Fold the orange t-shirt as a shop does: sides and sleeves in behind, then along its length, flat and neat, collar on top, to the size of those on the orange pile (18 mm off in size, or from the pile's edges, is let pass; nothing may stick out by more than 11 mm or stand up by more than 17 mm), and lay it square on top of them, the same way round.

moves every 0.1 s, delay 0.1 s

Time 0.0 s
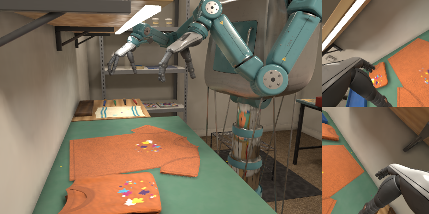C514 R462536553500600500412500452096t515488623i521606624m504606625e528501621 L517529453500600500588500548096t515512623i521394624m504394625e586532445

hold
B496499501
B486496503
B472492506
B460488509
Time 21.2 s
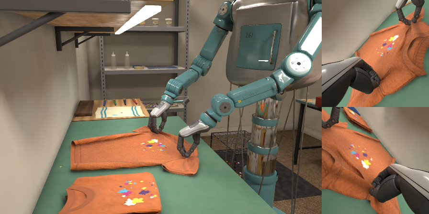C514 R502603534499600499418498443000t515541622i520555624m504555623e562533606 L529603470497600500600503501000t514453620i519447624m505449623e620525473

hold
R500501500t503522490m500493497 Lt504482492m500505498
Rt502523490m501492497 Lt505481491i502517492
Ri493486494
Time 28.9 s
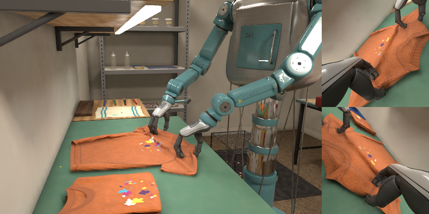C514 R504603534498600499422498437037t516520624i521572625m504572625e561533609 L530603471498600500600502499037t515481625i521429625m504428625e620525473

R498502498t500504500i500495500m500495500 L498502500t500495500i500504500m500505500
R497502498t499505500i500495500m500495500 L498502500t500494500i500504500m500505500
R497502498t500505500i500495500m500496500 L497502500t500494500i500504500m500505500
R498502498t500506500i500495500m500495500 L497502500t500493499i500505500m500505500
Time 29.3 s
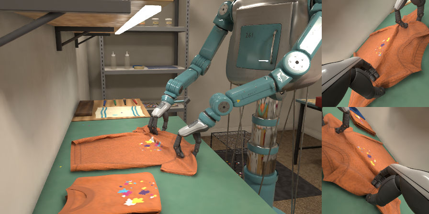C514 R503603533498600499422498437028t515524625i521566625m504567625e560533607 L529603471498600500600502499028t515477625i521433625m504434625e618524474

R498502498t500506500i500495500m500496500 L497502500t500492499i500505500m500505500
R498502498t500506500i500495500m500496501 L497502500i500504500m500505500
R498502499t500506499i500495500m500496500 L497502500t500495500i500504500m500505500
R498502499t500507499i500494500m500495500 L497502500i500504500m500505500
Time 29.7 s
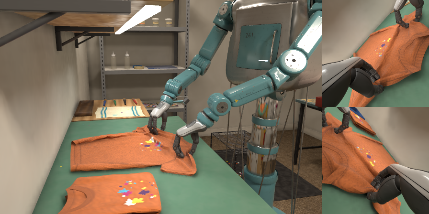C514 R502603532498600499422498437017t515529625i521561626m504562625e560532606 L527603471498600500600502499015t515470624i521439625m504440625e616522475

R497502498t500506500i500494500m500495500 L497502500t500496500i500504500m500505500
R497502498i500494500m500495500 L498502500t500495500i500504500m500505500
R498502499t500505500i500494500m500495500 L498502500i500503501m500505501e494495499
R499502499t500507499i500494499m500495500 Lt499495500i500503501m500505500
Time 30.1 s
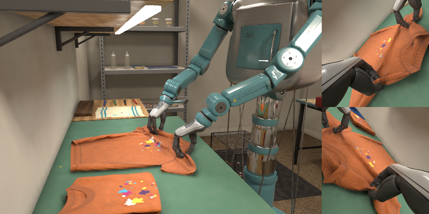C514 R501603531498600498422498437006t516534625i521554626m504556625e559532605 L526603471498600500600502499006t516466625i521445625m504445625e613521476

Ri500493498m500495500 Lt499494499i500504500m500505500
Rt500503499m500495500 Lt500493499i500505499m500506499
Ri500498500m500495500 Lt500497499i500506499
Rt500505498m500498499 Lm500501499
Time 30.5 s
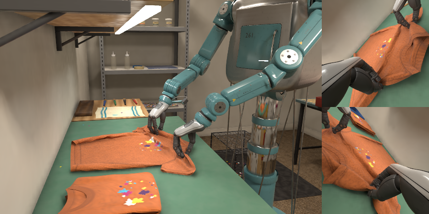C514 R501603531498600499422498437003t516534625i521551626m504552626e559532604 L525603471497600500600503499002t515466625i521448626m504450626e612520475

Rt501517495i499492497m500496497 Lt501485496i499507497m501504498
Rt502528490i498484493m500493496 Lt502474491i498513494m501507496
Rt503535485i497479490m501490495 Lt503465484i498519490m501511494
Lt503466485
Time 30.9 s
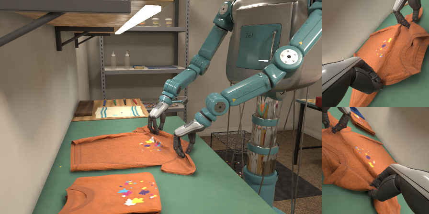C514 R501603531498600499422498437001t515535625i522551626m504551625e559532604 L526603471498600500600502499000t515465625i520449625m505451625e612520475

hold
Rm499490494
hold
hold
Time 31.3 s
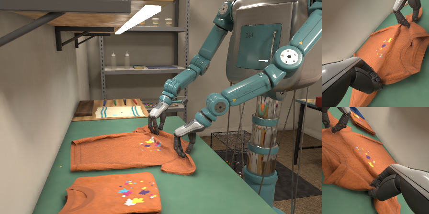C514 R501603531498600499422498437001t516535625i522551626m505551625e559532604 L526603471498600500600502499000t516464625i520449626m505451625e612520475

hold
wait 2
R500501500 L500501500
R500499501 L501499500500499500500
R500497501499500501500 L501497500500499501500
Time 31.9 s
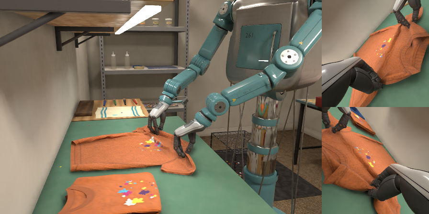C514 R501603531499600499422498437000t516535625i522551626m504551625e559532604 L526603471498600500600502499000t516464625i520449626m505451625e613520475

R500494501499501501500 L501494500500499501500
R501493501 L501493500
R501491500500501501500 L501492500500499501500
R501491501 L501491500
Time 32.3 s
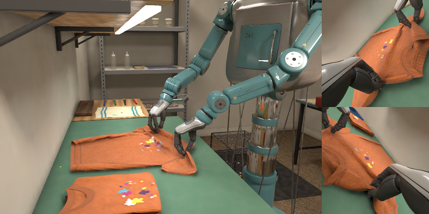C514 R501600532498600498422497438000t516535625i522551626m504550625e559532606 L526600471497600500600503500000t516464625i520449626m505451625e616522473

R501490501499501501500 L502489501500499501500
R501489501 L502489500500499501500
R501487502499501501500 L501488500500499501500
R501486502499501501500e499498508 L502486500500498502500
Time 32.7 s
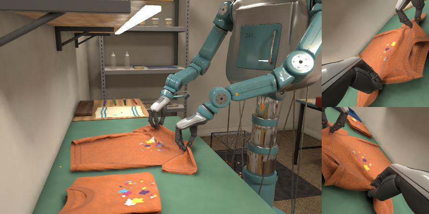C514 R502595532496600497421495439000t516535625i522551626m504551625e560532608 L526596471495600500600505502000t516464625i520449626m505451625e620524470

R501486502499502502500e500498509 L502485500500498503500
R502485502498502503500e503500509 L502485500500498503500
R502485503498501503500 L502485500500498503500
R501484503498501503500 L503484500499498504500
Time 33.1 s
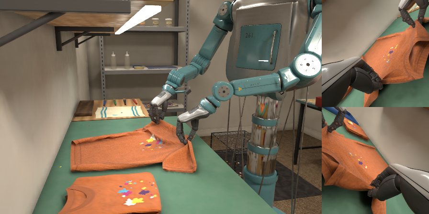C514 R502589533492600495420491441000t516535625i522551626m504551625e561532612 L527589471491600500600509505000t516464625i520449626m505451625e625525468

R502483503498501503500 L502482500499498504500
R502483503498501502500 L502483500500498503500
R501482503498501502500 L502483499500498503500
R501483503498501503500 L502483500500498503500
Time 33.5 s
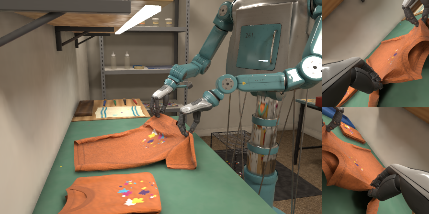C514 R503582534489599492420486442000t516535625i522551626m504551625e562532616 L528582471486599499599514508000t516464625i520449626m505451625e629527467

R502484503498501503500 L502483501500499503500
R502485503498501502500 L502485500500499503500
R501486503499501502500 L501486499500499503500
R501487503499501502500 L501488500500499502500
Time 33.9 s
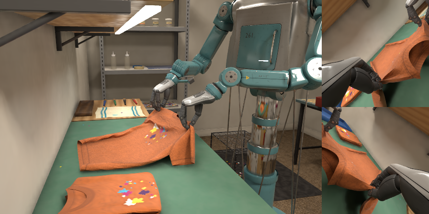C514 R503575535485598489419481444000t516535625i522551626m504551625e564532619 L528575471481598498598519510000t516464625i520449626m505451625e633528466

R501489502 L501490500499499502500
L501494500
R500498500
hold
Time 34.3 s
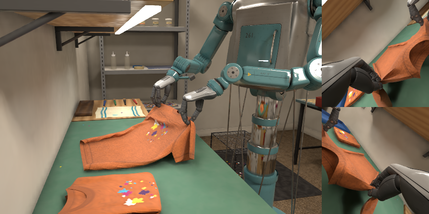C514 R503571536483598489419480445000t516535625i522551626m504551625e564531620 L529571471479598497597521510000t516464625i520449626m505451625e634529465

hold
hold
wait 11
R500496501499500501500 L500496500
R500493501499500502500 L501492501500499501500
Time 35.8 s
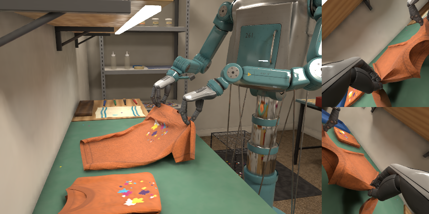C514 R503571536483598488419480445000t516535625i522551626m504551625e564531620 L529571471479598497597521510000t516464625i520449626m505451625e634529465

R500491502499499502500 L501490501500499502500
R500489502499499502500 L501490501500499502500
R499488501498499502500 L501489501500499502500
R499487501 L502488502499500503500
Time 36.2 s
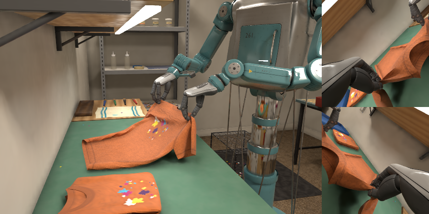C514 R503567536480597486420476444000t516536625i522551626m504551625e564531622 L529567472477597497596524512000t516463625i521448626m505451625e635529465

R499486502499500502500 L502487502499500503500
R499485502498500503500 L501485502500499503500
R500486502498499502500 L501484502500499503500
R500485502498499502500 L502484502499499503500
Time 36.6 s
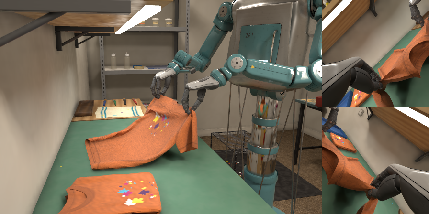C514 R503561537477596484422472445000t516536625i522551626m504551625e564530624 L529561472472596496595528513000t516463625i521448626m505451625e637530465

R499484502498499503500 L502484502499499503500e503499496
R499483502498499503500 L502483502499499503500e502499496
R500482503498499503500 L501482502500499503500
R500482503498499503500 L501482502500499504500
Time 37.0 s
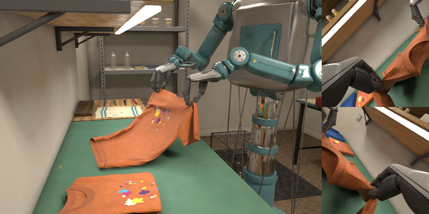C514 R502553538474595481424467444000t516536625i522551626m504551625e563528626 L530553473468595495594532513000t516463625i521448626m505451625e638530464

R499481503498499503500 L502481503499499504500
R499480502498499503500 L502481503499499504500
R499480502497499503500 L502481503499499504500
R499480503497499503500e495493508 L502481503499499504500
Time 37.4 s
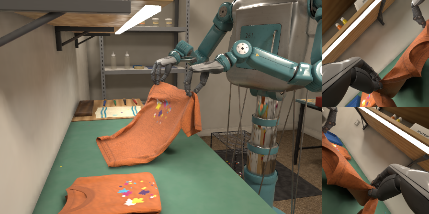C514 R502545538470593477426462444000t516536625i522551626m504551625e562527629 L530545474462592494591538515000t516463625i521448626m505451625e639530464

R499480503498499503500 L502480503500499504500
R498480503498499504500 L501479503500499504500
R499480503497499504500 L501479503499499504500
R499480503497499503500 L502479503499499504500
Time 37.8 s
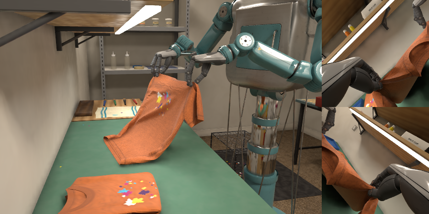C514 R501536540465590473429456445000t516536625i522551626m504551625e560524632 L531537476457590493589543516000t516463625i521448626m505451625e639530465

R499479503497499503500 L502479504499499504500
R499479503498499503500 L502479504499499504500
R498479503498499503500 L502479503499499504500
R498479503497498503500 L501479503499499504500
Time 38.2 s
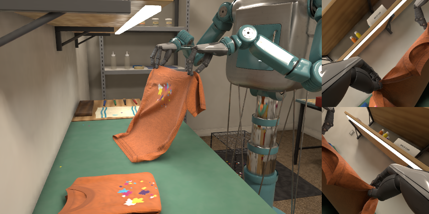C514 R501527541462587469432451446000t516536625i522551626m504551625e558522634 L532527477452587491586549516000t516463625i521448626m505451625e638530465

R499479503497498503500 L501479504499499504500
R499479503498499503500 L502480505499498504500
R498479503498499503500 L502480504499498504500
R498480503497499503500 L501480504499499504500
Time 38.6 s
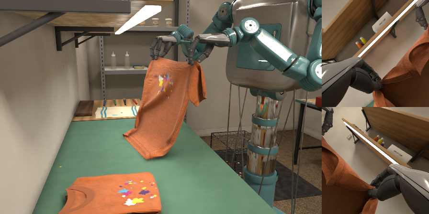C514 R500518542459584465435446446000t516536625i522551626m504551625e556519636 L532518479447584488582554518000t516463625i521448626m505451625e636530467

R498480503497499503500 L501480504499499503500e493496498
R498481503497498503500 L501480504499499503500e492492492
R498480503498498503500 L501481503499499503500e493491489
R498481503498499503500 L501481503499499504500e493493493
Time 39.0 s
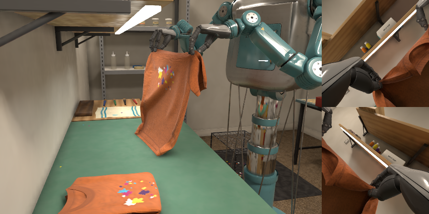C514 R499510543456581461439441447000t516536625i522551626m504551625e554516638 L532510480443581487579558518000t516463625i521448626m505451625e633528466

R498482503498499503500 L501482504499498504500e492496498
R498482503498499502500 L501482504499498503500
R498482503497499502500 L501482504499499503500e492493495
R498483503497499502500 L501483503499499503500e493489490
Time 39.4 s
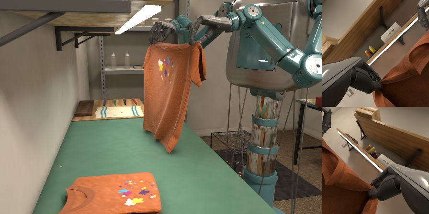C514 R498502544454578458442438448000t516536625i522551626m504551625e552512640 L533502482439578484576563519000t516463625i521448626m505451625e629526464

R499484502498499503500 L502485503499499503500e493491492
R499484502498499503500 L501484504499499503500
R498486502498499502500 L501485504500499503500e492494498
R498486503498499502500 L501486503e493492495
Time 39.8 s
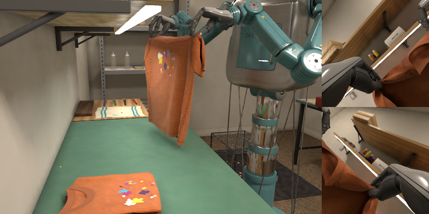C514 R498495545452575455445434449000t516536625i522551626m504551625e551510641 L533495483436575482572566519000t516463625i521448626m505451625e626523462

R498487502499499502500 L501487502499499502500e493491494
R499488502499499502500 L501488503499499503500e493492495
R498489502498499502500 L500489503
R498489502 L500489502499500502500
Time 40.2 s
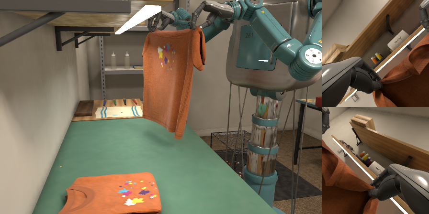C514 R497489546450572452448431450000t516536625i522551626m504551625e549507643 L533489485434572481570569520000t516463625i521448626m505451625e623519460

R499490502499500501500 L500490502e495494498
R499492501499500501500 L501492502500499501500e496493495
R500495500 L501495501500499501500e497495496
hold
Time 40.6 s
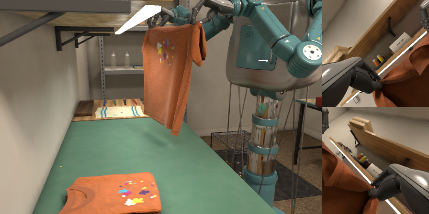C514 R496485546449571451449430451000t516536625i522551626m504551625e548505643 L533485485432571480568571520000t516463625i521448626m505451625e620516459

hold
hold
hold
hold
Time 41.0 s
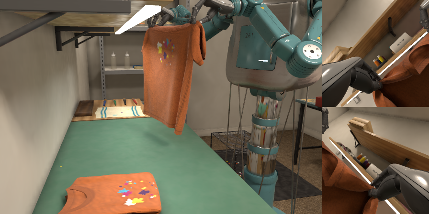C514 R496485546450571451449430451000t516536625i522551626m504551625e548505643 L533485485432571480568571520000t516463625i521448626m505451625e620516458

hold
hold
hold
hold
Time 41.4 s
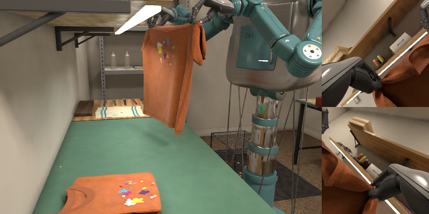C514 R496485546450571451449430451000t516536625i522551626m504551625e548505643 L533485485432571480568571520000t516463625i521448626m505451625e620516458

hold
hold
hold
hold
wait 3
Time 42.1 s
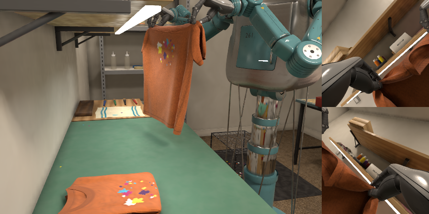C514 R496485546450571451449430451000t516536625i522551626m504551625e548505643 L533485485432571480568571520000t516463625i521448626m505451625e620516458

hold
hold
hold
B499498502
B494493506
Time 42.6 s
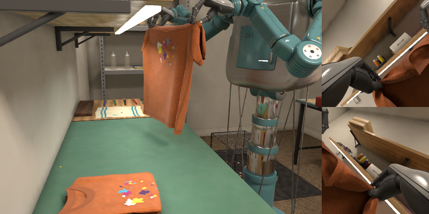C514 R496485546450571451449430451000t516536625i522551626m504551625e548505643 L533485485432571480568571520000t516463625i521448626m505451625e620516458

B489486512
R500500503 B483479518
B478473524
R500500502 B474468529
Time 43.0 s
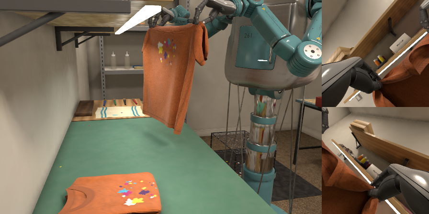C514 R497485549452571449451430448000t516536625i522551626m504551625e545505647 L537485490433571477567571523000t516463625i521448626m505451625e624516465

B470462534
B467458538
B464454541
B461450543
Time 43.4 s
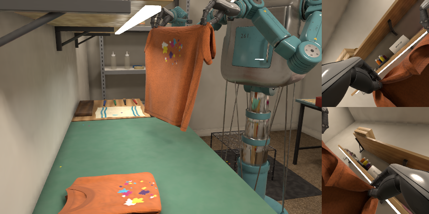C514 R500485556458571444457430443000t516536625i522551626m504551625e538505659 L546485502436571470564571530000t515463625i521448626m505451625e634516485

B459448545
B459446547
B458445548
B458446548
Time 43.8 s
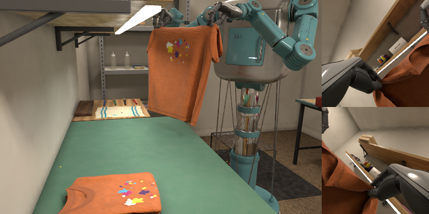C514 R502485567466571438466430438000t516536625i522551626m504551625e525505673 L556485520441571461559571539000t515463625i521448626m505451625e645516515

B459447547
B460448545
B462451543
B465455540
